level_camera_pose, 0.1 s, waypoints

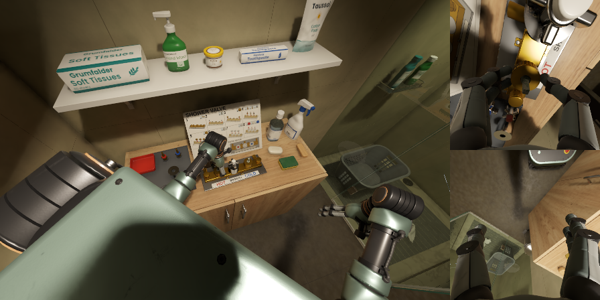R 434 648 137, 0 100 0, -85 0 53, 126, tips 0 -75 146, 12 74 147, -12 74 147. L -38 749 413, 0 100 0, 55 0 -83, 45, tips 0 33 145, 12 -29 147, -12 -29 147. Base. Head 32 54. Camera 1661, 0 81 59, 100 0 0
R609662284500600500415500553126t500500500i500500500m500500500 L491687353500600500555500417045t500500500i500500500m500500500 B500500500 E500500

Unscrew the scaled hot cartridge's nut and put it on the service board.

R608662284500600500415500553126 L491687353501600500486500401045t500499500i500498500m500499500 B500501499 E499500
